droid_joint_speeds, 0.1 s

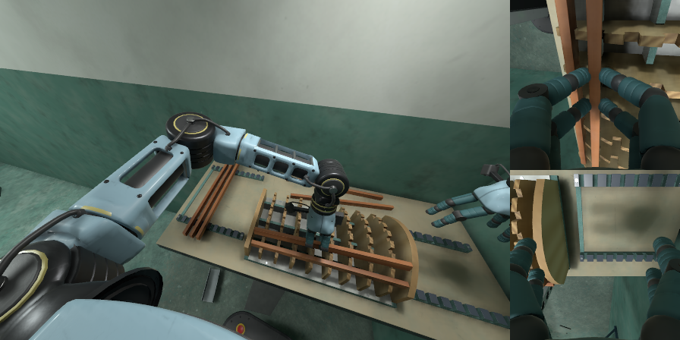R joints 110 56 -111 81 102 -88 104, 532 -361 226, 0 0 -100, 14 -99 0, 112, tips 19 -66 131, 19 66 131, -19 66 131, -19 -66 131. L joints 93 14 -103 95 -76 72 83, 385 -41 129, -18 -13 -97, 98 10 -20, 5, tips 19 10 130, 19 -11 130, -19 -11 130, -19 11 130. Torso joints 756. Base. Camera 130 32 619, 65 29 -70, 41 -91 0

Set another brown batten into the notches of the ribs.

[0.00, -0.01, 0.00, 0.00, 0.00, 0.00, 0.00, 0.00, 0.000, 0.000, 0.000, 0.000, 0.000, 0.000, 0.000, 0.000, 0.000, 0.000, 0.000, 0.000, 0.13, 0.05, -0.14, 0.40, -0.42, -0.29, 0.38, 1.00, 0.000, 0.000, 0.000, 0.000, 0.000, 0.000, 0.000, 0.000, 0.000, 0.000, 0.000, 0.000, 0.000, 0.000, 0.000, 0.00]
